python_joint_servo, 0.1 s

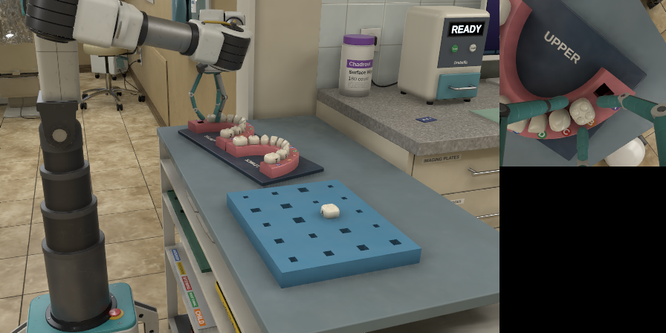R joints 77 -7 -82 70 -108 94 143, 450 234 58, 0 0 -100, -39 92 0, 43, tips 0 -28 200, 24 13 199, -24 14 200. Torso joints 361. Base. Camera 66 -1328 527, 29 88 -37, 95 -31 2
arm.servo_j([1.337, -0.130, -1.431, 1.227, -1.882, 1.637, 2.496])
arm.gripper.move(0.043)
arm.move_thumb(0.000, -0.028, 0.200)
arm.move_index(0.024, 0.013, 0.199)
arm.move_middle(-0.024, 0.014, 0.200)
torso.move(0.361)
base.move(0.000, 0.000, 0.000)

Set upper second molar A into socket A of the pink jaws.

arm.servo_j([1.372, -0.076, -1.413, 1.298, -1.850, 1.673, 2.447])
arm.move_thumb(0.000, -0.028, 0.199)
arm.move_index(0.024, 0.014, 0.199)
arm.move_middle(-0.024, 0.013, 0.200)
